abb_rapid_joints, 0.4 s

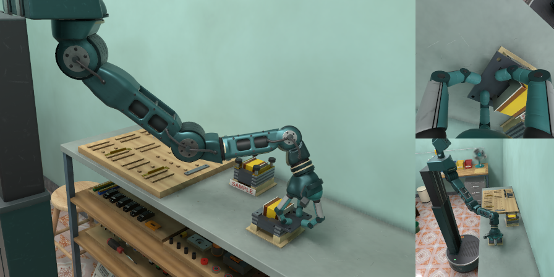R joints 39 45 57 -27 -74 -134, 503 -396 59, 0 2 -100, -12 99 2, 34, tips 0 -17 136, 25 15 136, -26 15 137. Torso joints 704. Base. Camera -315 -943 665, 61 71 -36, 77 -64 5
MoveAbsJ [38.6,44.9,57.0,-27.0,-73.5,-134.5], vmax, fine, tool0;
g_MoveTo 33.9;
Set_thumb [0.0,-16.6,135.7];
Set_index [25.4,14.7,136.4];
Set_middle [-25.8,14.9,136.5];
Set_torso [704.2];
Set_base [0.0,0.0,0.0];

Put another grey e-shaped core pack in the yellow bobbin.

MoveAbsJ [38.2,44.1,58.8,-27.0,-74.8,-134.6], vmax, fine, tool0;
g_MoveTo 19.1;
Set_thumb [0.0,-8.6,130.7];
Set_index [0.4,3.7,116.5];
Set_middle [0.2,3.9,116.5];
